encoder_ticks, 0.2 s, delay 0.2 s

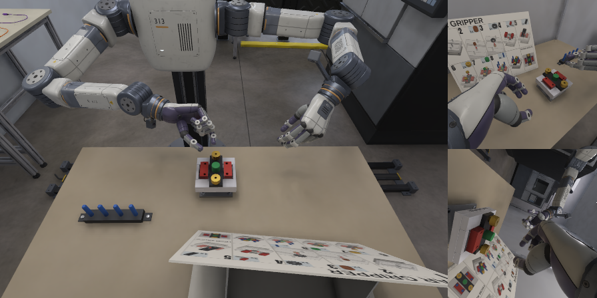R joints 70 28 -77 104 68 -22 -72, 569 119 173, 80 51 -31, -53 84 2, 14, tips 15 26 124, 15 67 125, 6 43 74, -10 40 66, -22 39 60. L joints 88 80 -86 97 123 -53 4, 529 334 166, -15 -56 -82, -97 25 0, 32, tips 15 -23 124, 24 -71 125, 6 -71 125, -10 -40 66, -21 -39 59. Torso joints 629. Camera 980 152 607, -67 2 -74, 2 100 1
2848,2363,1175,3233,2817,1801,1233,14,15,26,124,15,67,125,6,43,74,-10,40,66,-22,39,60,3049,2959,1066,3154,3444,1444,2091,32,15,-23,124,24,-71,125,6,-71,125,-10,-40,66,-21,-39,59,629

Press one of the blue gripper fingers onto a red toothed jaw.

2674,2362,1377,3289,2466,1570,1495,14,15,26,124,15,67,125,6,43,74,-10,40,66,-21,39,60,3049,2958,1066,3154,3444,1443,2091,32,15,-23,124,24,-71,125,6,-71,125,-10,-40,66,-21,-39,59,628
